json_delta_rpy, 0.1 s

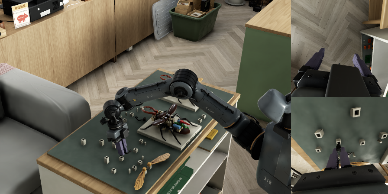R 413 -612 911, -10 23 -97, -91 -41 0, 13. L 462 -37 707, 0 0 -100, 0 -100 0, 94. Base. Camera 1135 634 2110, -47 -70 -54, -84 55 2

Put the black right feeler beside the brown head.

{"right": {"position": {"x": -5.8, "y": -2.6, "z": 14.9}, "rotation": {"roll": 0.0, "pitch": 0.0, "yaw": 1.7}, "grip": 0.00}}
